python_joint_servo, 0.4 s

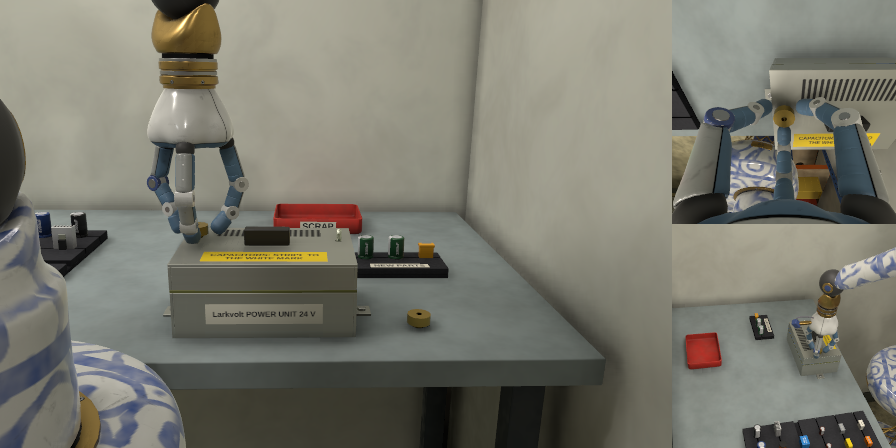R joints -67 26 -72 124 31 52 78, 411 32 101, 0 0 -100, -21 -98 0, 33, tips 0 -24 147, 21 13 147, -21 12 147. Torso joints 468. Base. Camera -151 -278 274, 93 25 -26, 26 -97 2
arm.servo_j([-1.167, 0.445, -1.265, 2.170, 0.548, 0.904, 1.358])
arm.gripper.move(0.033)
arm.move_thumb(0.000, -0.024, 0.147)
arm.move_index(0.021, 0.013, 0.147)
arm.move_middle(-0.021, 0.012, 0.147)
torso.move(0.468)
base.move(0.000, 0.000, 0.000)

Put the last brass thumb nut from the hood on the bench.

arm.servo_j([-1.166, 0.444, -1.264, 2.170, 0.545, 0.904, 1.354])
arm.gripper.move(0.022)
arm.move_thumb(0.000, -0.018, 0.147)
arm.move_index(0.016, 0.010, 0.147)
arm.move_middle(-0.016, 0.009, 0.147)
